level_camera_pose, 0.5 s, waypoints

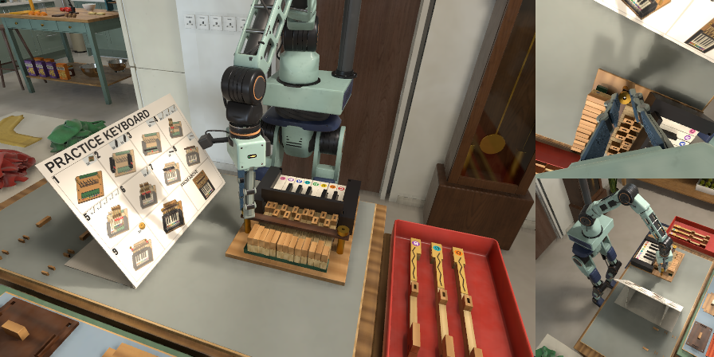R -48 477 634, -1 100 -3, -33 2 94, 23. Base. Camera 579, 0 54 84, 100 0 0
R488619409499600497467502594023 B500500500

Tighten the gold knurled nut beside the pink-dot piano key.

R488619409499600497467502594036
